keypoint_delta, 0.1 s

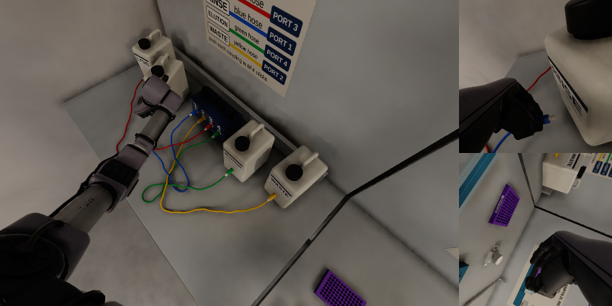R 345 593 -218, 93 33 -16, 14 9 99, 24, tips 15 27 124, 22 66 125, 5 66 125, -11 40 66, -27 38 59. L -322 708 573, 10 98 14, 98 -7 -21, 7, tips 11 -34 125, 21 -54 126, 5 -57 127, -12 -43 56, -28 -40 51. Base. Head 36 62. Camera 1621, 0 88 47, 100 0 0

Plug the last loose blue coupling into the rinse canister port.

R500500500501500504499500495t500500500i500500500m500500500r500500500l500500500 L494500485494500501507500498t507468487i499517493m500517491r500500500l500500500 B500500500 E499500
